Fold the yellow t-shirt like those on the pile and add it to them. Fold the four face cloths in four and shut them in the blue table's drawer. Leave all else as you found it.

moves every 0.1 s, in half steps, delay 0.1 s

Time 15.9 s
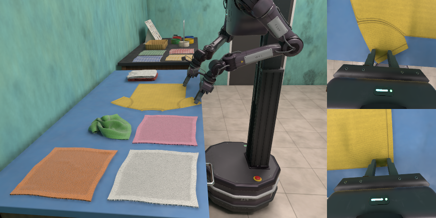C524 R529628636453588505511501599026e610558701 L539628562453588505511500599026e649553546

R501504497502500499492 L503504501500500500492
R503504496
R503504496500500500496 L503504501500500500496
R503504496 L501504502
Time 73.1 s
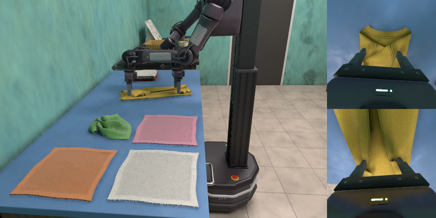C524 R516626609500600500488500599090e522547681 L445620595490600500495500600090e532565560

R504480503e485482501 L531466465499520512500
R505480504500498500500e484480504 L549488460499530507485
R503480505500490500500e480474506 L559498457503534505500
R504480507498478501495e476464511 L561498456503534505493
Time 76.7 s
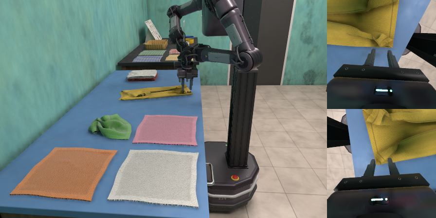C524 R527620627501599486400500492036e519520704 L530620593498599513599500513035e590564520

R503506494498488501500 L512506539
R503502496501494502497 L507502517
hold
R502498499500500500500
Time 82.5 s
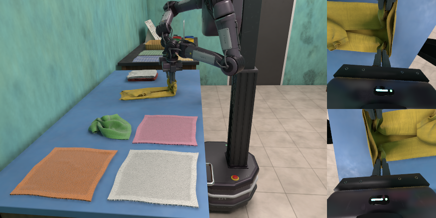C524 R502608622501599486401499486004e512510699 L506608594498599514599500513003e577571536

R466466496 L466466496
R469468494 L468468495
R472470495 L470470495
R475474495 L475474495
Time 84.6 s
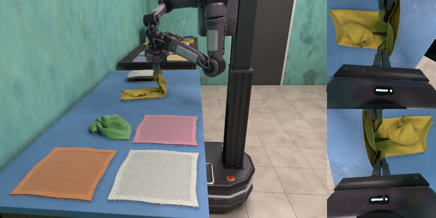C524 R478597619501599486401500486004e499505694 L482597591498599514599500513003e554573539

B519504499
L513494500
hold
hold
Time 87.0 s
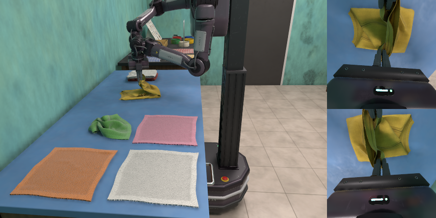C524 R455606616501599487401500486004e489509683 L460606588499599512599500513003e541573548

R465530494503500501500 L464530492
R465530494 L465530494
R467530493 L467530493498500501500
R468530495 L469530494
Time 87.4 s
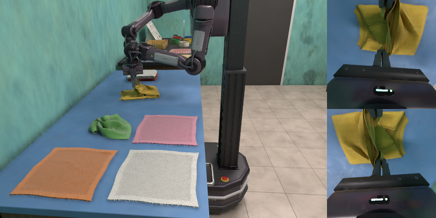C524 R447613615502599489401500486004e487512676 L451613586499599512599500513003e537572552

R469528496 L468528492
R471528497 L469528494498500501500
R475526495 L472526495
R475524495503500501500 L477524494
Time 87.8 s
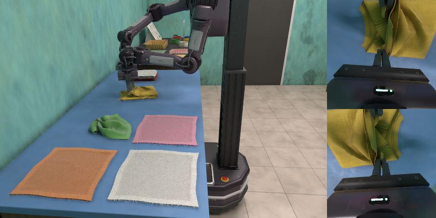C524 R440620614502599488401500486004e486516668 L444620585499599511599500513003e532571555

R478522496 L479522495
R482520496 L482520496
R486516499 L485516497498498501500
R494508501 L493508499
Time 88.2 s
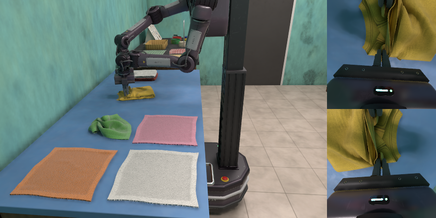C524 R435624613501599490401500486004e486519660 L440624584499599511599500514003e528570557

hold
R503498501 L502498499
hold
hold
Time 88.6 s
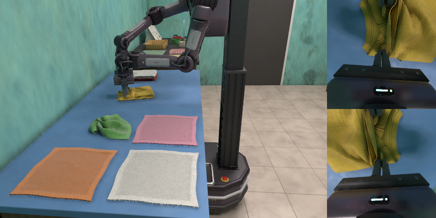C524 R435625613501599490401500486004e486519660 L439625584498599510599500514003e528570557

hold
R500494500 L497494499
R498490501 L493490499
R496486500 L489488497
R493488499 L486488496
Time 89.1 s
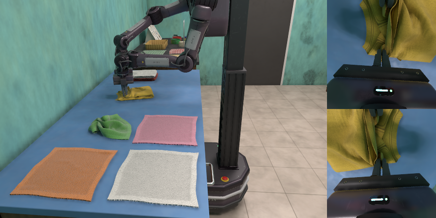C524 R434624613501599490401500486004e486518660 L438623584499599510599500514003e526569557

R490494499 L482492496
R487500498 L479498495
R487504498 L482506496
R489506501 L484508495
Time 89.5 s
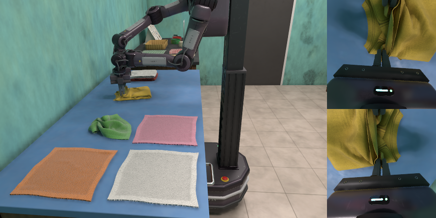C524 R431623612501599490401500486004e486519655 L434623583499599510599500514003e522568558

R494506501 L488508495
R496506500 L491506496
hold
hold
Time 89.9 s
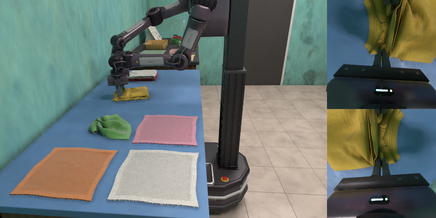C524 R429625612501599490401500486004e487520651 L431625582499599510599500514003e520567558

hold
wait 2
R505498502
R506498503
hold
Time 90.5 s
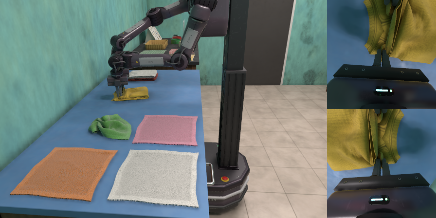C524 R429625612501599490401500486004e487520652 L431625582499599510599500514003e520567558

hold
hold
R503498501500500500510 L500500500500500500510
R501498502500500500509 L497500499
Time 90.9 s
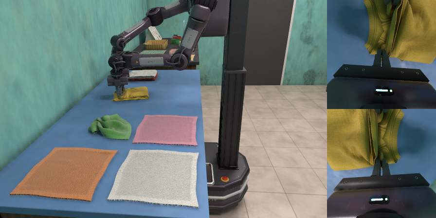C524 R429625612501599490401500486004e487520652 L431625582499599510599500514003e520567558

R500498500 L496498500
R500498500500502500513 L496498500500500500517
R500498500 L497498499
R501498502500500500500 L497498499
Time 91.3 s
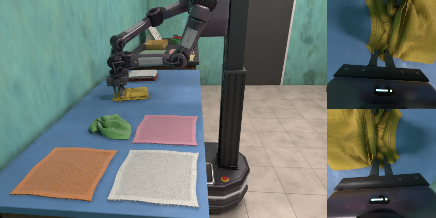C524 R428625612501599490401500487014e487521649 L429625582499599510599500514020e519567558

R503498501
hold
hold
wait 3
R507480505 L502492499
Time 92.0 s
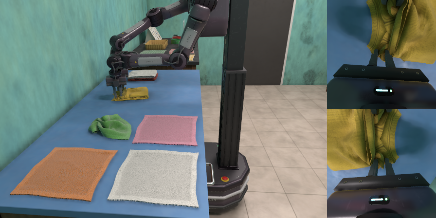C524 R428625612501599490401500487020e487521648 L429625582499599510599500514020e519566558

R509464509 L502488499
R513454511 L503484501
R521450514e493464551 L503484501
R527448522498506501500e495464566 L503482501501494502500
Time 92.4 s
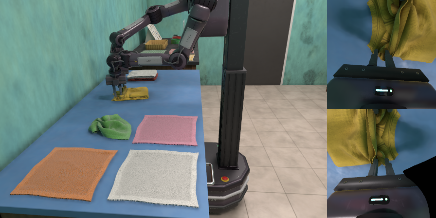C524 R429617614501599490401500487020e485514660 L429622582499599510599500514020e519566558

R536452524494514501503e506474583 L502480504501486502500
R545456528492518502500 L502480504501478502500
R551460532492522502508 L502478504502472504503
R555466534491524500500 L505480504502468504500
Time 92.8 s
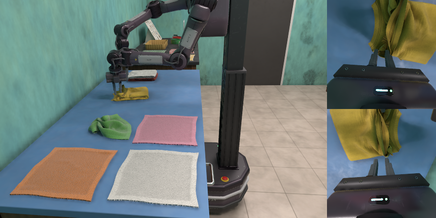C524 R437607620498599486400498498025e488509681 L429618582496599511596501526020e520567558

R560472536491524500504 L506480506502466504509
R564478538491524500500 L506480508502466504500
R564482538492524502505 L507480510502464504506
R564488538492524502500 L508482511502462504500
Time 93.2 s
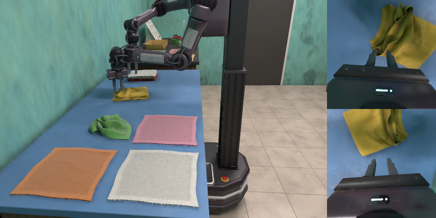C524 R450601628494598480401497517037e498509700 L430614584490599511586503550035e522568557

R566492537491524500504e555500564 L512486514504462503506
R563492537491522500500e556496558 L515490515504464503500
R560494536494522501504 L515494515502464504506
R559498534494522501500 L514496513502462504500
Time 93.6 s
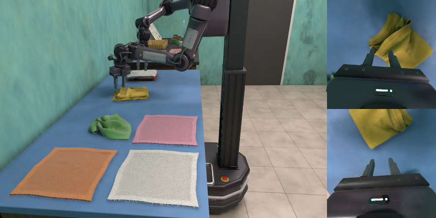C524 R464600637488596475406497534045e512509714 L432612587485598509568503573047e524569555

R556498531494520501503 L515498515504462503506e497496504
R551498527494518501500 L515500515504464503500e497496506
R545500525494516501500 L515500515502464504506e497498504
R541500521494514501500 L516502512502464504500
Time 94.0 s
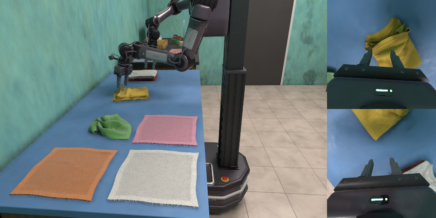C524 R475599644483595473412498548048e526509723 L435612591480598506545503589059e524569555

R533500519496512500500 L515504510502466504505
R521500509497508499500 L513506511502468504500
R507500501500502500503 L513504511504470503504
L512504509504470503500
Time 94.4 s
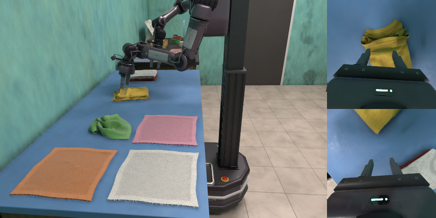C524 R481600647481594471416500555048e532508726 L438613594477597502520503598068e524569555

R501498497500500500500 L512506509501472502504
L512504509501474502500
L511502508502476504503
L510504506501480502500e499500503
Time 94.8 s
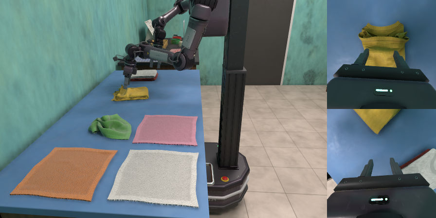C524 R481600647481594471416500555051e532508726 L440614597475597498499501600075e523568556

L509504504503484501500e497500495
L504500500503490501500
hold
L502498499
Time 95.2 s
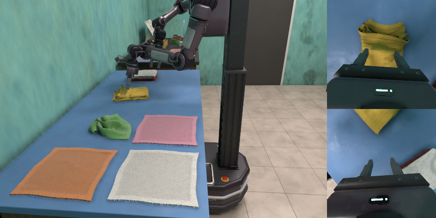C524 R481600647481594471416500555051e532509726 L441615598474597497488500599075e523569555

hold
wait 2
R501500497 L503498496
R498500496
hold
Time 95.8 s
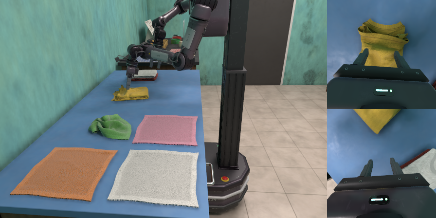C524 R481600647481594471416500555051e532509725 L441615598474597497489500599075e523569555

R501498497
hold
hold
L495510496499500498503
L488518495
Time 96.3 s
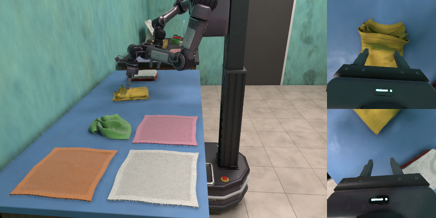C524 R480600647481594471416500555051e532509725 L441616597475597497489501599075e523569556

L492514498501500497500e503498510
Le501502488
Le500504479
R503498496 L503498496500500500504e501504481
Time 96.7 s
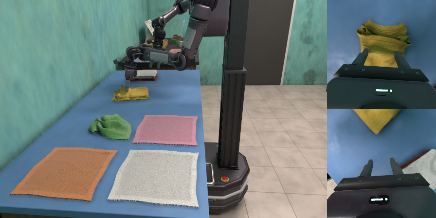C524 R480600647481594471416500555051e532509725 L439618597476597497489501599078e524569555

L497506495e502500495
L489516497501500497500e502498512
L490514499e501498511
L497504499502500499500e500502496
